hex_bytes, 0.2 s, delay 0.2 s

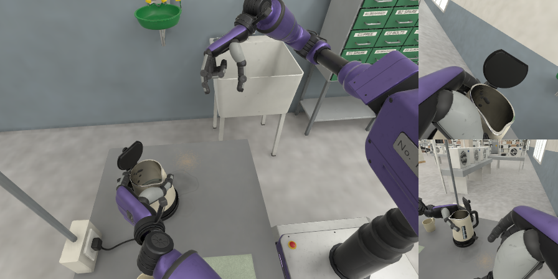R 49 553 801, 5 83 -55, -100 0 -8, 72, tips 27 14 218, 26 150 220, 11 76 130, -17 70 116, -37 69 104. L -238 760 517, 22 37 90, 97 -1 -23, 105, tips 24 -11 217, 36 -138 219, 7 -148 219, -22 -154 213, -49 -155 191. Camera 938, -1 73 68, 100 2 0

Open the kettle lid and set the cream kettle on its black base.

800800800800800800917800800800800800800800800800800800800800800800800800800800800800767800800800800800800800800800800800800800800800
